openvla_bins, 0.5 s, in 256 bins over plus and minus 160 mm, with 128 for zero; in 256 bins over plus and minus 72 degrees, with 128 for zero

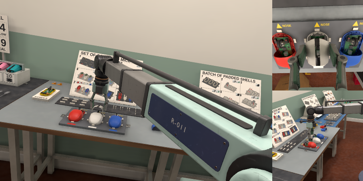R -187 84 929, -16 93 33, 99 16 4, 52. Camera 1275, 16 -93 -33

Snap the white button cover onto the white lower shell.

125 150 135 127 128 129 114
